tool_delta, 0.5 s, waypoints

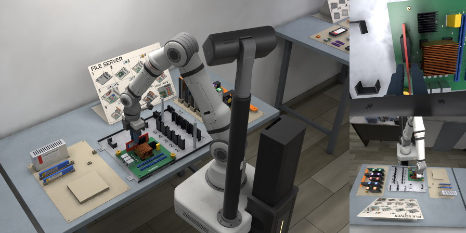R -193 1141 1381, 0 100 0, 62 0 -79, 12. Base. Camera 1208, -1 59 80, 100 1 0

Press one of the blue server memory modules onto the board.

R419474480500500500508 B500500500
